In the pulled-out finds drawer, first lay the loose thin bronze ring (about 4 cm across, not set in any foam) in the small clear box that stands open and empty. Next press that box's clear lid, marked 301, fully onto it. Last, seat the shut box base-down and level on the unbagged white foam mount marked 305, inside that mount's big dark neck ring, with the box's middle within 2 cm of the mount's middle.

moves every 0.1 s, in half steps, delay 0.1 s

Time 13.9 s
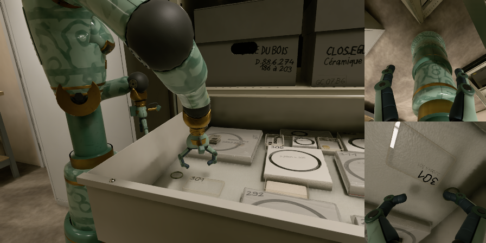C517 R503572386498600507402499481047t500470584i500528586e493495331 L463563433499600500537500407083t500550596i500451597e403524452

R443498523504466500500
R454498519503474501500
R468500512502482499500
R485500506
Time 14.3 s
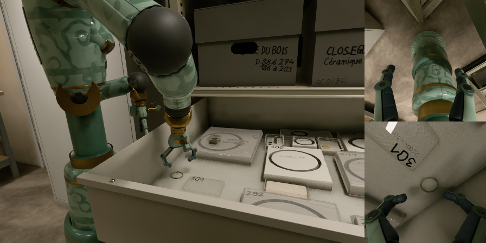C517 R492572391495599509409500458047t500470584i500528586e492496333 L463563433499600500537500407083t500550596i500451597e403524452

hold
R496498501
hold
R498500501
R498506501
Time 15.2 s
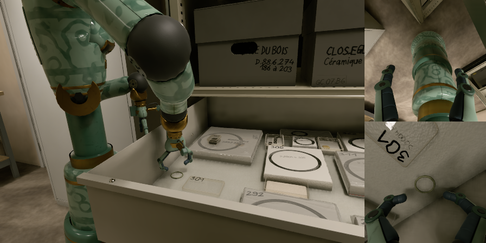C517 R490577391495599510411500454047t500470584i500528586e492499335 L463563433499600500537500407083t500550596i500451597e403524452

R499522503
R498516501
R498512501
R498508501
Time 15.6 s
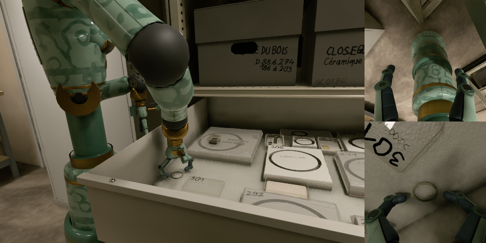C517 R490580391495599510411500454047t500470584i500528586e491500336 L463563433499600500537500407083t500550596i500451597e403524452

R498506501
hold
hold
Rt500506500i500495500
Rt500507500
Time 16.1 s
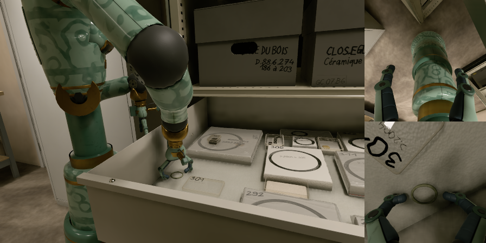C517 R490581391495599509411500454046t500471584i500527585e491501337 L463563433499600500537500407083t500550596i500451597e403524452

Rt500506500
Ri500495500
Ri500495501
Rt500502500
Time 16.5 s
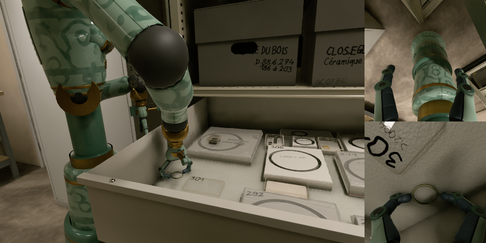C517 R490581391495599510411500454036t500477584i500524584e491501337 L463563433499600500537500407083t500550596i500451597e403524452

Rt500497501i500496501
Ri500495501
Rt500497500
Ri500495500
Rt500503500i500498500
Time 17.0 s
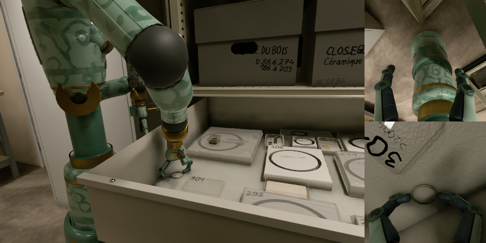C517 R490581391495599510411500454033t500475584i500519584e491501337 L463563433499600500537500407083t500550596i500451597e403524452

Rt500506499i500495498
hold
Rt500506499i500493498
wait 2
R497496499
R497490499
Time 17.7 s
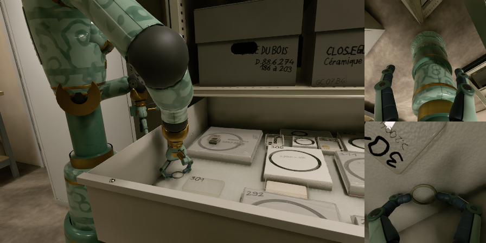C517 R490581391495599510411500454032t500477584i500519584e491501337 L463563433500600500537500407083t500550596i500451597e403524452

R498480501t500505499i500494498
R500468500500502500500t500503499i500496499
R506460498500504500500i500495498
R514458493498506501500t500502500
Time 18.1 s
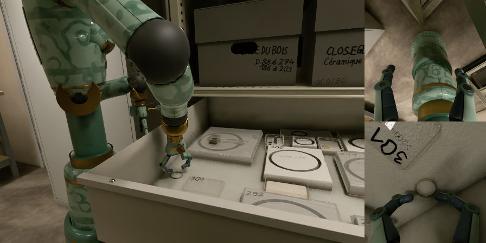C517 R491575391495599510410500456025t500480584i500515584e492498334 L463563433499600500537500407083t500550596i500451597e403524452

R535468485497516499500t500502500i500498500
R544484482497518499500t500504501i500497502
R526494490499512498500t500504501i500497502
R506498498t500505500i500496501
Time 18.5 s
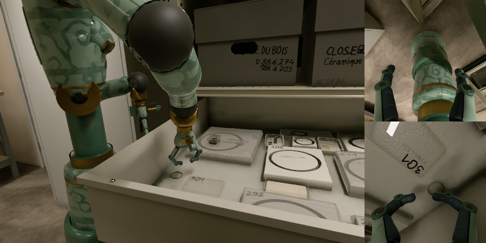C517 R498571388497600509407500464020t500483584i500513584e493495332 L463563433499600500537500407083t500550596i500451597e403524452

R498498501500500500500t500504500i500495500
Rt500504500i500495500
R498500501t500503500i500495500
Rt500503500i500495500
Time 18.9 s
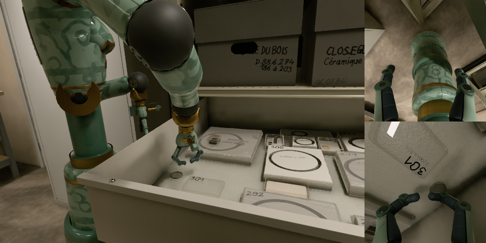C517 R498571388497600509406500465009t500488585i500508585e493494332 L463563433500600500537500407083t500550596i500451597e403524452

R498498501t500504500i500495500
Rt500504500i500495500
Rt500501500i500501500
R487500505497498499500t500486500i500518500
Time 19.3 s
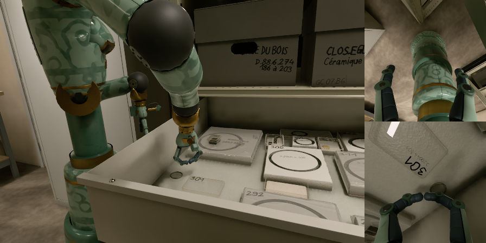C517 R498571388497600509406500465000t500492585i500503585e493494332 L463563433499600500537500407083t500550596i500451597e403524452

R472500510492496496500t500479500i500525501
R463502516490494495500t500484499i500521500
R459502517487492494500t500491499
R470500511t500496500
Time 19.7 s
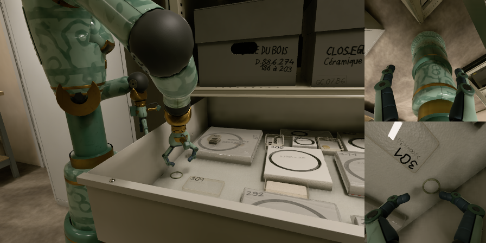C517 R492572391499600502408500461042t500473584i500526586e493498335 L463563433499600500537500407083t500550596i500451597e403524452

hold
hold
R498500501
hold
hold
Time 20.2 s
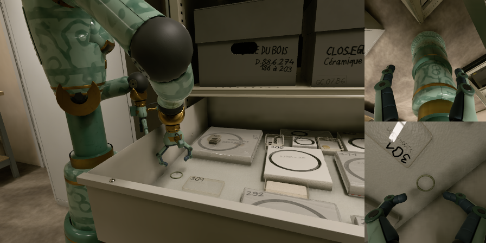C517 R490572391500600501408500460047t500471585i500528585e492499336 L463563433499600500537500407083t500550596i500451597e403524452

R496506501497500499500
R496514501
R498524501
R498530501500498500500
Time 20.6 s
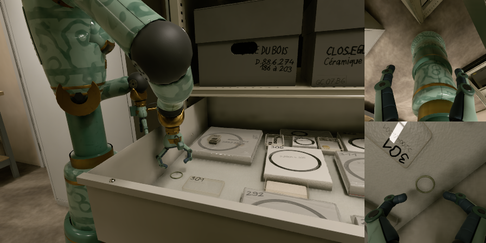C517 R490575391500600499408500460047t500471585i500528585e492500337 L463563433500600500537500407083t500550596i500451597e403524452

R498526501
R497522499
R498518501
R498512501
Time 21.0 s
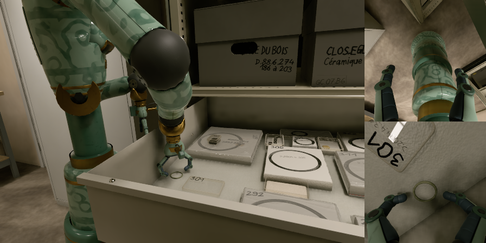C517 R490580391500600500409500459047t500471585i500528585e491502339 L463563433500600500537500407083t500550596i500451597e403524452

R498508501
R498506501
hold
Ri500501501
Rt500508500i500495500
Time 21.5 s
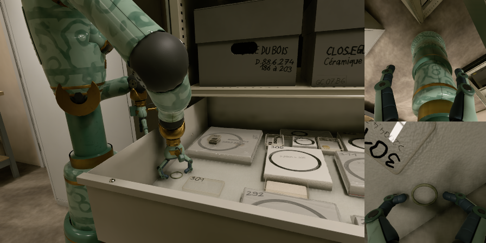C517 R490581391500600499409500459047t500470584i500527585e491503340 L463563433500600500537500407083t500550596i500451597e403524452

hold
Rt500506500
Ri500495500
hold
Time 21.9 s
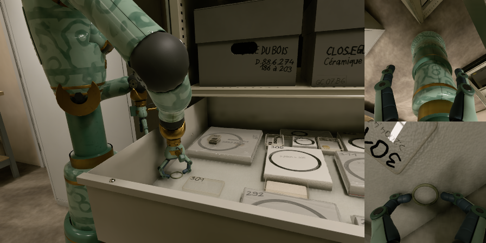C517 R490581391500600500409500459036t500477584i500524584e491503340 L463563433499600500537500407083t500550596i500451597e403524452

Ri500495501
Rt500497501i500496501
Ri500495501
Rt500497500
Ri500495500
Rt500503500i500498500
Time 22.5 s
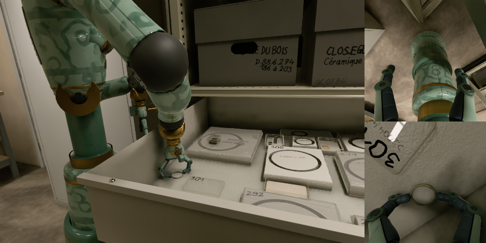C517 R490582391500600500409500459033t500475584i500518584e491503340 L463563433499600500537500407083t500550596i500451597e403524452

Rt500506499i500495498
hold
Rt500506499i500494498
Ri500493498
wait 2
R497496499
R497490499
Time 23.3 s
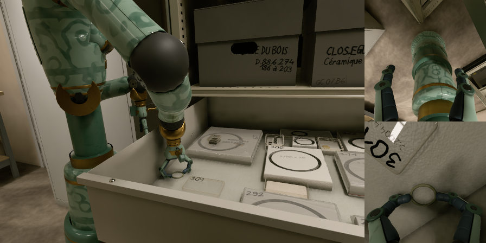C517 R490581391500600500409500459031t500477584i500519584e491503340 L463563433499600500537500407083t500550596i500451597e403524452

R498480501
R498470501
R504460499500502500500
R513456495500506500500
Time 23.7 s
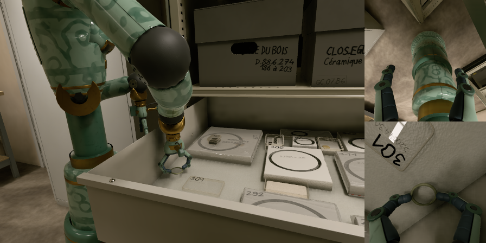C517 R490576391500600500408500460031t500477584i500519584e492500337 L463563433500600500537500407083t500550596i500451597e403524452

R537468484499516498500
R559482474499524498500
R572492469499528498500
R579496467499530498500
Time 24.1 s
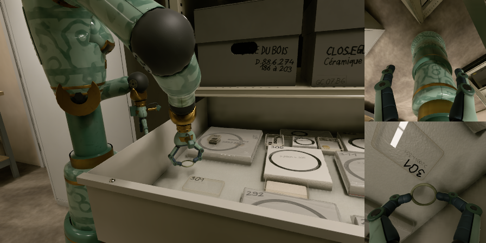C517 R502571386501600499403501475031t500477584i500519584e494495334 L463563433499600500537500407083t500550596i500451597e403524452

R583498465501532497500
R583498465501532497500
R581498466499532498500
R581498466499532496500
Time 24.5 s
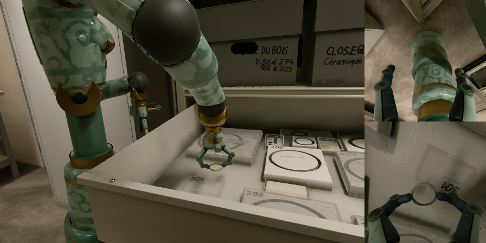C517 R520571378502600499400502498031t500477584i500519584e495492333 L463563433500600500537500407083t500550596i500451597e403524452

R583498465500532496500
R581498466501532497500
R582498468499532498500
R579500467499532498500
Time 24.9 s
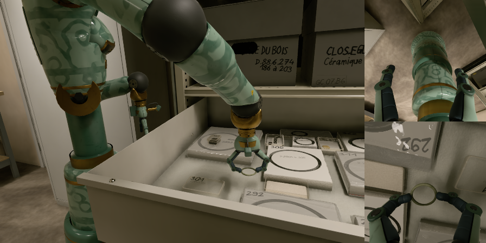C517 R538571371504600498403504522031t500477584i500519584e498492337 L463563433500600500537500407083t500550596i500451597e403524452

R574502469499528498500
R564504472499524498500
R541506483499516498500
R518508491499510498500
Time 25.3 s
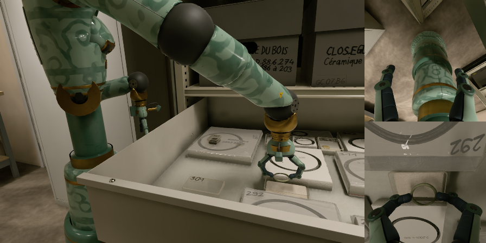C517 R551572365504600498408505538031t500477584i500519584e501494343 L463563433499600500537500407083t500550596i500451597e403524452

R503506497
hold
hold
hold
R498504501
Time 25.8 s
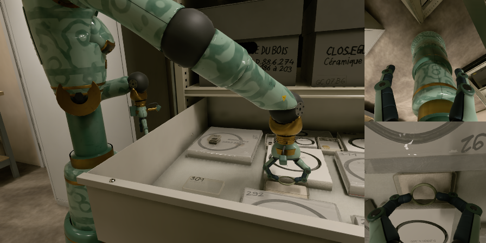C517 R553573365505600497409505540031t500477584i500519584e502495347 L463563433499600500537500407083t500550596i500451597e403524452

R500510500
R498516501502498499500
R498520501
R498516501
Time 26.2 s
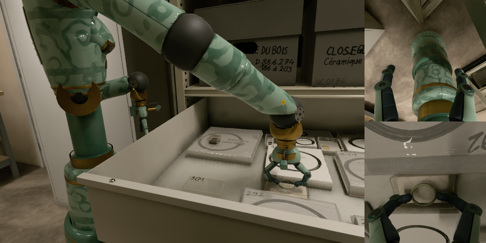C517 R553577364505600498408505540031t500477584i500519584e502497350 L463563433499600500537500407083t500550596i500451597e403524452

R496508501t500504499i500495499
R496502501t500501500i500498500
Rt500499500i500501500
Rt500497500i500503500
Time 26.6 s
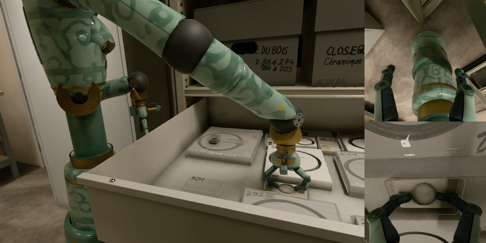C517 R553579364505600498408505540032t500476585i500519584e502498352 L463563433500600500537500407083t500550596i500451597e403524452

Rt500496499i500504500
R498498501t500498500
Ri500503501
Ri500503501
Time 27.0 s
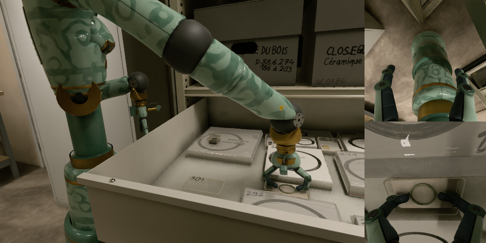C517 R553579364505600498408505540037t500474584i500521584e502498352 L463563433499600500537500407083t500550596i500451597e403524452

hold
hold
Ri500503501
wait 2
R496502501t500499500i500503501
hold
R496504500
Ri500504501
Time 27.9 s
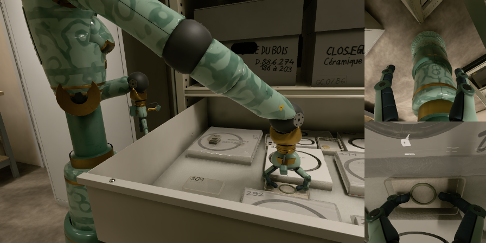C517 R553579364505600498408505540037t500474584i500522584e502498352 L463563433500600500537500407083t500550596i500451597e403524452

R489504504
R479504508501502502500
R464504511501504502500i500505502
R451504518501504504500t500498500
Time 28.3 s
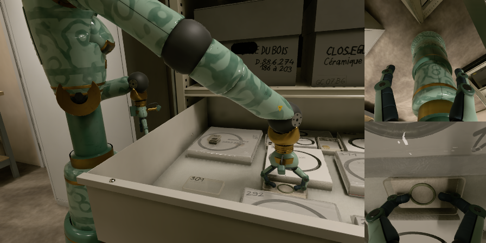C517 R551579366504600499409504541036t500475584i500521584e501498349 L463563433499600500537500407083t500550596i500451597e403524452

R444502521501504504500
R444502521501504504500i500506503
R444502521501504502500t500498501i500507503
R447502519501504502500
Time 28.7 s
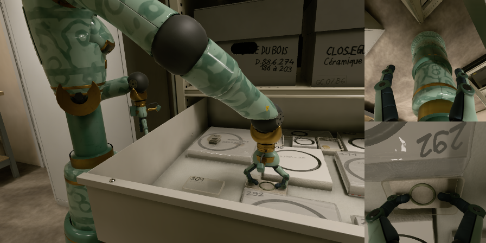C517 R542579369502600500410502543035t500475584i500521584e498497343 L463563433499600500537500407083t500550596i500451597e403524452

R457502516501504504500i500508503
R470502511
R481502505t500498500i500509502
hold
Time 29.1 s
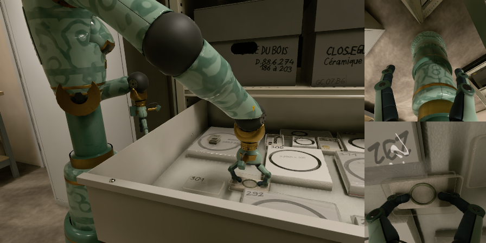C517 R533579373500600501411500546036t500474584i500521585e496497339 L463563433499600500537500407083t500550596i500451597e403524452

hold
Ri500509502
Ri500510502
R496500501t500497501
